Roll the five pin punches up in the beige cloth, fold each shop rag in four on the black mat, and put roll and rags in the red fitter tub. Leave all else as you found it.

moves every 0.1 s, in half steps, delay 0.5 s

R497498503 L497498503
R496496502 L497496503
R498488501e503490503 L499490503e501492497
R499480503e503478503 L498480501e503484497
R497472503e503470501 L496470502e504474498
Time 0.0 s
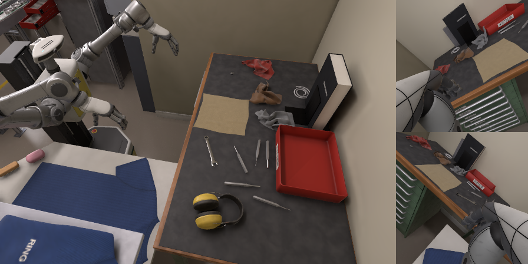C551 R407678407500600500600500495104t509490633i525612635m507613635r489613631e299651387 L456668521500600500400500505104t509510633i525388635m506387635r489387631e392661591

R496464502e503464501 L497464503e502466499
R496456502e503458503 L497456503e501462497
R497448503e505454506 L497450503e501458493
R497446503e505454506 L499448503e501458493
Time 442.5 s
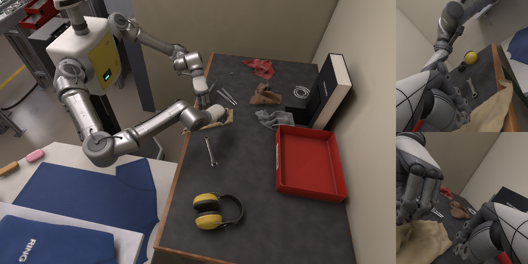C551 R523701432525593528569463562000t517544634i525555636m507554635r489556632e415663364 L505703453513594468479534592000t518455634i525444635m507446635r489445632e469702568

R498512529500492496500t500504499 L508510512496496502500i499502499
R498508521t500504499 L506506508496498502500t500497499
R499504512t500504499 Lt500497499
Rt500504499 Lt500497499i500503499
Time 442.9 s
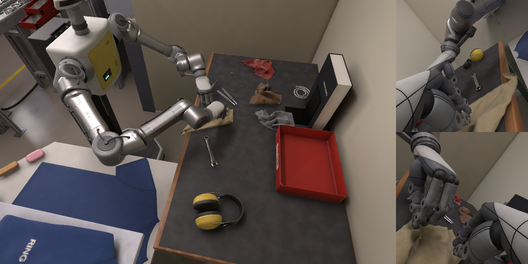C551 R524706442526592530562460568000t517544634i525555635m507554635r489556632e419668367 L509707458513592464473539588000t518456634i525444636m507446635r489445632e465706572

R496498502t501503498i500498499 Lt500497499
Lt500497499
Lt500497499
Rt500504499i499497499 Lt500497499
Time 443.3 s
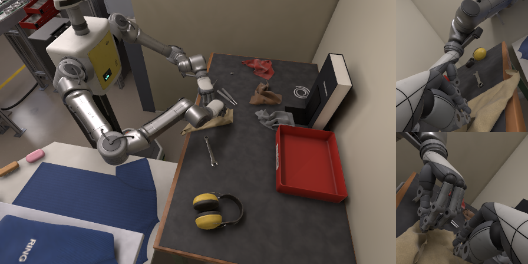C551 R524709447526591531558459570000t517544634i525555635m507554635r489556632e421670369 L510709459512591461471540587000t518455634i525444635m507446635r489445632e464708574

Rt500504500 L499500503t500497499
R499502503 L497504503t500497499
R499510503t500504499 L497510503t500497499
R496516502 L498516501t500497499
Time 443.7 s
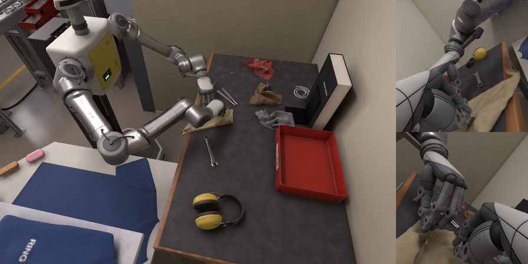C551 R524709447526591531558459570000t518544633i525555635m507554635r489556632e421670369 L510709459512591462471540587000t518455634i525444635m507446635r489445632e464708574

R496520502 L498520501t500497499
R498522501 L496522502t500497499
R499522503 L496522502t500497499
R497518503 L498518501t501491497i498505498m500503499r500504500
R497512503 L498512501t501485495i498509497m500505498
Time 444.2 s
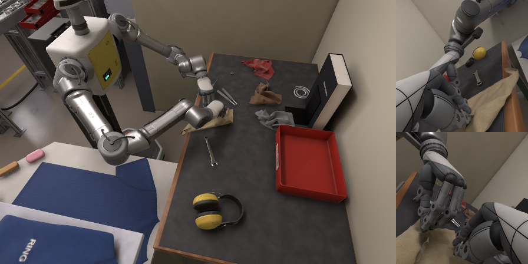C551 R524711447526591531558459570000t518544634i525555635m507554635r489556632e421671370 L510711459512591462471540587000t518455634i525444635m507446635r489445632e463709574

R498504501i499496499m500498500r500495500 L498506501t501484494i498509496
R498500501t501511496i498492497m500496498 Lt501485494m499505498
Rt502518492i497488495m499494497 Lt501485494i497510496
Rt502521492i497487495m499494497 Lt501486494
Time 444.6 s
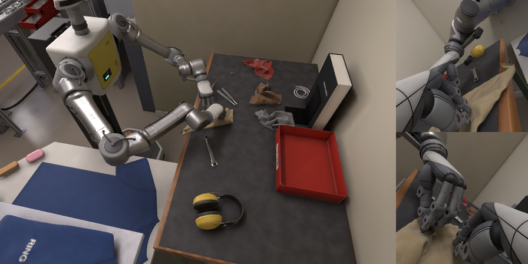C551 R524716447526591532558459570000t518544634i525555635m507554635r489556632e421674370 L510716459512591462471540587000t518455634i525444635m507446635r489445632e461711574

Rt502520492i497488495 Lt501486494
R497500503t502519492 L498500501t501486495
R500502504t502518492 L498502501t501486495
R500502504t502518492 L498502501t501486495
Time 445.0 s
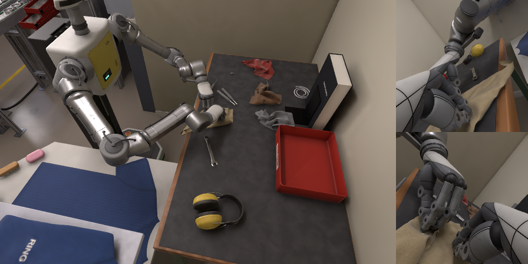C551 R524717447526591531558459570000t518546633i525554635m506552635r489551632e420675371 L510717459512591462471540587000t518453633i525444636m506448635r489449632e461711574

R499502503t502518492 L498502501t501485494m500505498
R499502503t502518492 L498502501t501485494
R499502503t502518492 L499502498t501485494
Rt502518492 Lt501485494i498511496
Rt502518492 L498500501t501485494
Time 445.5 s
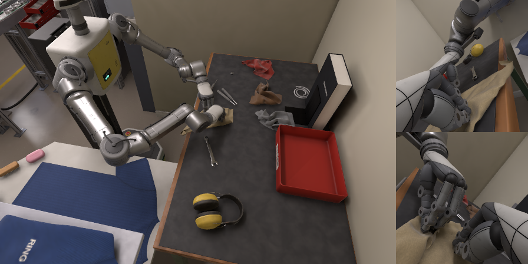C551 R524718447526591532558459570000t518547633i525555636m506552634r489551632e421675371 L510717459512592462471540587000t518453634i525444636m506448635r489449632e461711574

Rt502518492 Lt501485494
Rt502518492 Lt501485494
Rt502518492 Lt501485494
Rt502518492 Lt501485494
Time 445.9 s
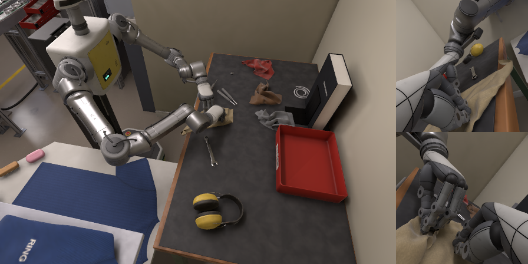C551 R525718447526591531558459570000t518547633i525555636m506552634r489551632e421676371 L510718459512591462471540587000t518453634i525444636m506448635r489449632e460712574

R500500500t502518492 L497500503t501485494
R501502497t502518492 L495502504t501485494
R502504495t502518492 L494502505t501485494
R504506489t502517492i497486494 L494502505t501486494
R505506487t501517492 L494502505t501486494
R503506488t501517493 L494504505500498500500t501486494
R503506488t501516494 L492504506t501486494
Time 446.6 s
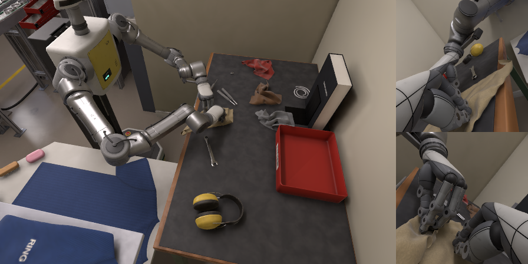C551 R525718447526591531558459570000t518548633i525555636m506552634r489551632e421676371 L510718459512591461471540587000t518452634i526445636m506448635r489449632e460712574

R502506486t501515494i494487495 L491504504500500500500t501486494
R504508485t501515494 L491504504t501486494
R506510484t501515493m500495498 L492506506t501487494
R504510485498498501500t501515493i496484493 L492506506t501487494
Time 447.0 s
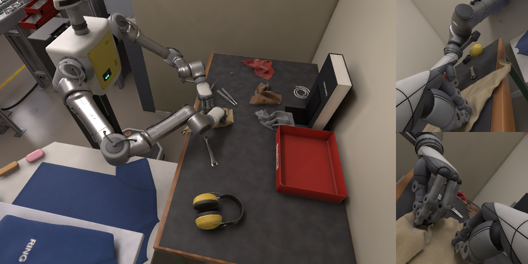C551 R526719444527591532558459570000t519550632i528555636m506551634r489551632e421676371 L509718460513591461471541587000t518452633i526444636m506448635r489449632e459713575

R502510486t501515493 L494506505t501487495
R504512485t501515493 L494506505t501487495
R506512484t501515493 L492506506t501487495
R503512483t501515493 L492506506t501487495
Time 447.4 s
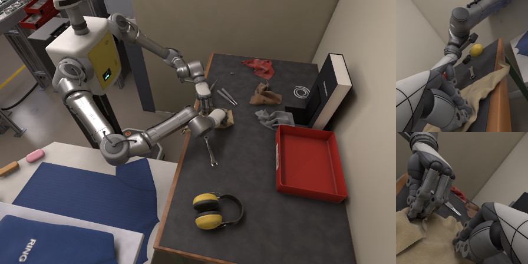C551 R527719441527591532558458570000t519550633i525558637m506551634r489551632e421676371 L507719461513591461471541586000t518451633i526444636m506448635r489449632e458714576

R503512483t501515493 L492506506t501487495
R505512482t501515493 L492508506t501487495
R505512482t501515493 L492508506t501487495
R503512483t501515493 L493508508t501487495
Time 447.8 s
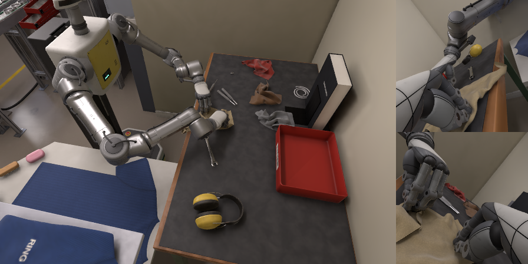C551 R528719438527591532557459571000t519550632i525558637m506552635r489551632e421677372 L506719462513591461471541586000t518451633i526444636m506448635r489449632e457714577

R503512483t501515493 L493508508t501488495
R503514483t501515493 L492508506t501488495
R505514482t501515493 L494508505t501488495
R503512483t501515493 L495508504t501488495
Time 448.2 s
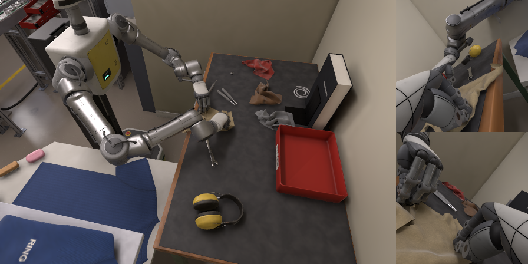C551 R529719435527591532557459571000t519551632i525558637m506552635r489551632e421677372 L504719463513591461471541586000t518450633i526443636m506448636r489449632e456715578

R503512488t501515493 L495508504t501488495
R500512491t501515493 Lt501488495
Rt501515493 Lt501488495
Rt501515493 Lt501488495
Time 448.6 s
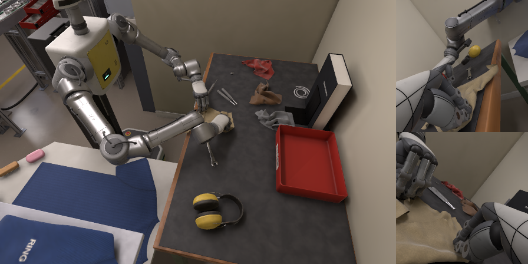C551 R530719432527591532557458571000t519551632i525558637m506552635r489551632e421677372 L503719464513591461471541586000t518450633i526443636m506447636r489449632e456715580

Rt501515493 Lt501488495
Rt501515493 Lt501488495
R498506496t501515493 L498502501t501488495
R499498498499502503500t501515493 L498494501t501488495
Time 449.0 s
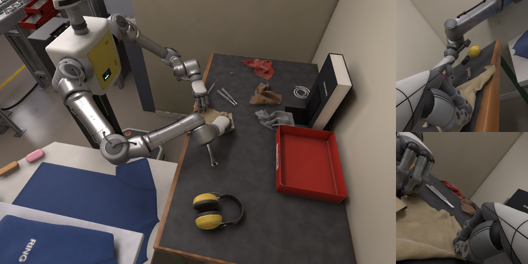C551 R531719431527591532557459571000t519551632i525558637m506552635r489551632e421677372 L503719465513591461471541586000t518450633i526443636m506447636r489449632e455715580

R499486498t501515493 L498480501t501488495
R498474501t501515494i497484494r500501500 L497468503t501487494
R496466502499502503500t499505497i499494497m500505500r500509501 L495466509503498501500t499498498i498503498m500495500r499492501
R496466502497502503500t496483502i501513501m501520502r500523501 L496470515505496502500t496518501i500487500m501480501r499477501
R498470501493504508500t496474502i501525499m501534503r500531500 L498474521508492503500t496525502i500474500m501467503r500470500
R501476502488506512500t495470502i501525500m500524502 L500478524511486506500t496524502i501477500m500476501r501479499
R502476504486506513500t497480500i500517499m500513499 L499480527512486508500t497519500i499483499m499487499r501491499
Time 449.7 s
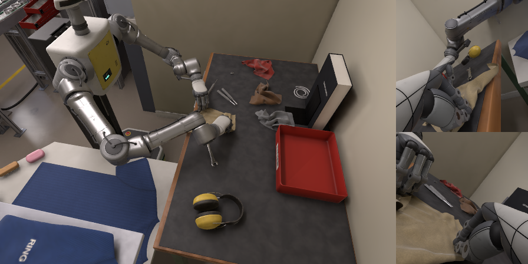C551 R531716430526591531558459570000t518549633i524557636m506550634r489551632e421675371 L503715465513591462471540587000t518451633i526444636m506449635r489449632e457714580

R499474503486506513500m500506498r500505499 L500482529511486506500i499493499m499494498r500493499
R498474501485506511500 L500482529513486505500
R500474500485508511500e523460512 L498480529513486505500
R500474500486508513500t500499500 L498482529511486506500i500499500
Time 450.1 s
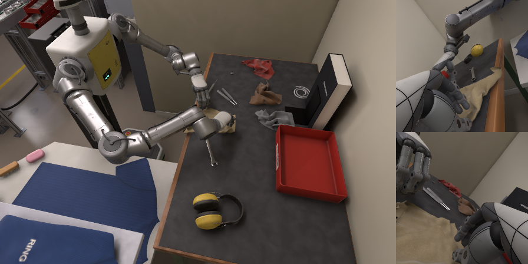C551 R531711430521594526563467570035t515527635i525578636m507579637r489580632e423669371 L503710469513594468464535587034t515473635i526423636m507421637r489421632e460710581

R500474500486506513500 L499482527511488506500
R500478500489504509500 L499484522511490504500
R501484502492504506500 L499488516508492503500
hold
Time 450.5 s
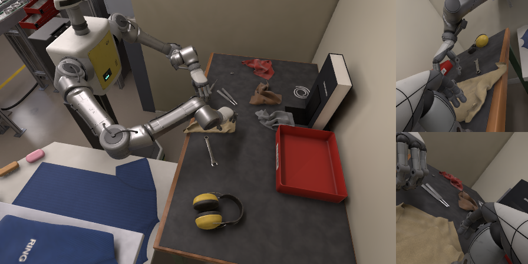C551 R531706429513598515569480570051t513517634i525584636m507585635r489585631e426661372 L503706476511597478453525585051t513483634i525416635m506415635r489415631e463706582

R496494502498500501500 L499496503
R496498502
hold
hold
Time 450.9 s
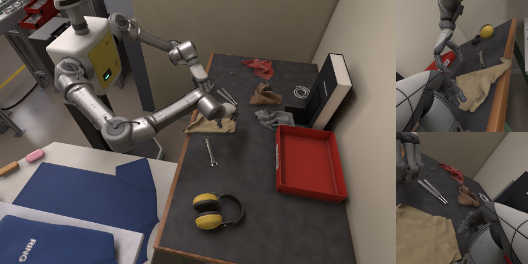C551 R531702429506600506573491568051t513517634i525584636m507585635r489585631e430655374 L503703481509598485446517582052t513483634i525415635m506415635r489414631e465703582

R498498501
hold
hold
hold
hold
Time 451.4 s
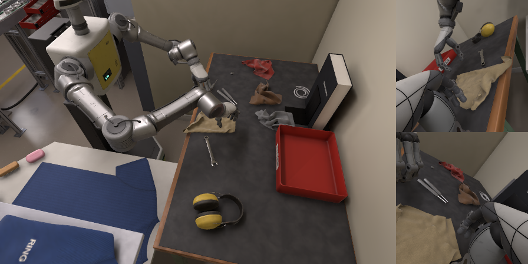C551 R531701429505600506573492568051t513517634i525584636m507585635r489585631e430654374 L503703481509599486446517582052t513483634i525415635m506415635r489414631e465702582

L496500502
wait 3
R491498500t501504500i500496500m500497500r500497500 L498500496500498500500t501496500i500503500m500503500r500503500
R483498497502498499500t501507500i500492500m500493500r500493500 L501500493501494502500t501494500i500505500m500505500r500505500
R475498494502496499500t502510500i500489500m500490500r500490500 L501502488501492502500
R467498491503494497500t502510500i500494500m500489500r500490500 L500504485501490502500t501496500i500505500m500505500r500505500
R458498490503494497500t501504500i500495500m500495500r500495500 L501504482502486504500t500499500i500501500m500501500r500504500
R452498487504494498500t501503500m500496500r500497500 L503506479502482505500t500493499i499504500m500502500
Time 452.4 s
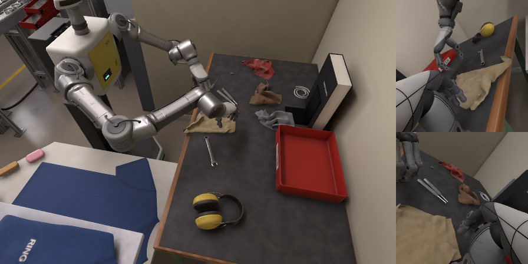C551 R531701429505600506573492568051t513517634i525584636m507585635r489585631e430654374 L503703481509599486445517582052t513483634i525415635m506415635r489414631e465703582

R452496487505492498500t500502499i499496499m500499500 L503506477502482505500t500498500i500502500m500502500
R451498485505492498500t500507498i499495498m500498499 L503506477502482504500t500496500
R450498488505492496500t500499500i500499500m499500500 L503506477502482504500t500492498i500505499m500504499
R450498488505492496500t500502500i500499500m500499500e460496474 L503506479502482504500t500501500i500499500m501500500
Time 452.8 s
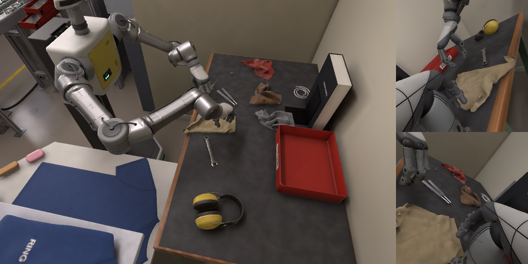C551 R524702427507599508570490571029t515528634i525574636m507573635r489573631e424655369 L504705477508599488438515577039t514477634i525422635m506421635r489421631e466703577

R452498487504492498500t500505499i500498500m500498500 L503506479502482504500i500499500
R452498487504492498500t500499500i500501500m500500501 L503506479501482506500
R451500489505490498500t500498501m500501500 L504506480501482506500
R451504494505490498500 L506506480502482504500
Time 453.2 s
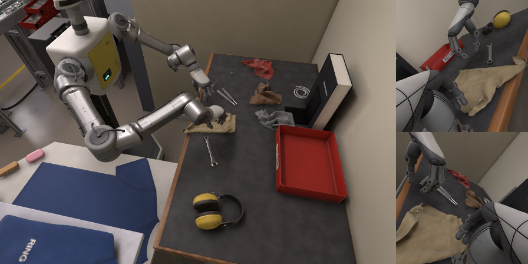C551 R515701424509599511566486574022t516532633i524569634m507571635r489572631e414656362 L505706473506599490429511569034t515474634i525424635m506423635r489422631e467704569

R452508500505488498500 L503504479502482504500
R453512504507488497500t500499500i500501500 L503504479502482504500
R452516506507488497500 L502508481502482505500
R453518508507486497500 L503506483502482504500
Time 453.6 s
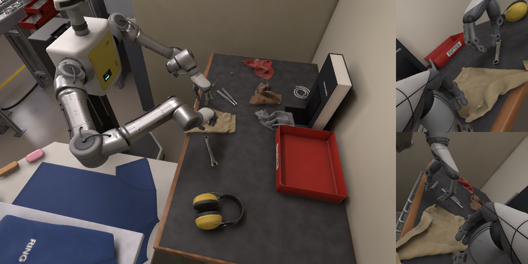C551 R504701420512598515560481578023t515532633i525570635m506571636r489572631e404654357 L506708467502600491418506558035t514475634i525424635m507423635r489423631e468705561

R455520507507486497500 L502506486502484504500
R458522508507486497500 L501510488502486504500
R467530510506490499500 L502520490
R479538512503494501500e499518503 L501526493500498500500
